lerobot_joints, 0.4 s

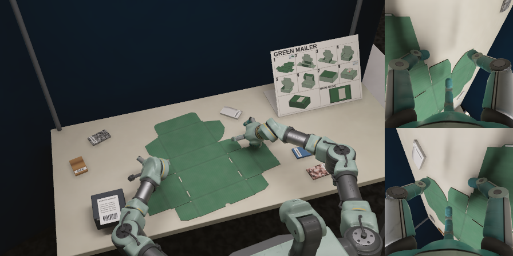R joints 82 31 -90 63 -129 50 56, 777 -227 46, 68 14 -72, -67 49 -55, 82, tips 0 -49 146, 43 25 147, -42 24 146. L joints 75 28 -74 70 -151 71 60, 754 191 45, 66 -5 -75, 64 56 52, 82, tips 0 49 147, 43 -25 147, -41 -24 147. Torso joints 254. Base. Camera -395 390 1409, 67 -22 -70, -36 -93 -4
{"right_j1.pos": 81.7, "right_j2.pos": 31.3, "right_j3.pos": -89.6, "right_j4.pos": 63.3, "right_j5.pos": -129.3, "right_j6.pos": 50.0, "right_j7.pos": 56.2, "right_grip.pos": 58, "right_thumb_x.pos": 0.0, "right_thumb_y.pos": -48.6, "right_thumb_z.pos": 146.5, "right_index_x.pos": 43.0, "right_index_y.pos": 25.2, "right_index_z.pos": 147.1, "right_middle_x.pos": -41.9, "right_middle_y.pos": 24.0, "right_middle_z.pos": 146.3, "left_j1.pos": 74.5, "left_j2.pos": 27.9, "left_j3.pos": -74.5, "left_j4.pos": 70.4, "left_j5.pos": -151.3, "left_j6.pos": 70.7, "left_j7.pos": 60.3, "left_grip.pos": 57, "left_thumb_x.pos": 0.0, "left_thumb_y.pos": 48.9, "left_thumb_z.pos": 147.0, "left_index_x.pos": 43.0, "left_index_y.pos": -25.4, "left_index_z.pos": 146.7, "left_middle_x.pos": -41.2, "left_middle_y.pos": -23.6, "left_middle_z.pos": 146.9, "t1.pos": 254.4, "forward.pos": 0.0, "left.pos": 0.0, "turn_left.pos": 0.0}

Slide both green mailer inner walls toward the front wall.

{"right_j1.pos": 81.1, "right_j2.pos": 30.1, "right_j3.pos": -89.3, "right_j4.pos": 60.6, "right_j5.pos": -127.8, "right_j6.pos": 49.2, "right_j7.pos": 54.4, "right_grip.pos": 60, "right_thumb_x.pos": 0.0, "right_thumb_y.pos": -48.1, "right_thumb_z.pos": 146.5, "right_index_x.pos": 47.6, "right_index_y.pos": 29.6, "right_index_z.pos": 146.9, "right_middle_x.pos": -42.1, "right_middle_y.pos": 23.9, "right_middle_z.pos": 146.3, "left_j1.pos": 74.2, "left_j2.pos": 26.9, "left_j3.pos": -74.1, "left_j4.pos": 67.9, "left_j5.pos": -150.6, "left_j6.pos": 69.5, "left_j7.pos": 59.4, "left_grip.pos": 60, "left_thumb_x.pos": 0.0, "left_thumb_y.pos": 49.3, "left_thumb_z.pos": 147.0, "left_index_x.pos": 45.8, "left_index_y.pos": -29.3, "left_index_z.pos": 147.0, "left_middle_x.pos": -41.5, "left_middle_y.pos": -23.8, "left_middle_z.pos": 146.9, "t1.pos": 254.4, "forward.pos": -28.8, "left.pos": -6.5, "turn_left.pos": -0.3}
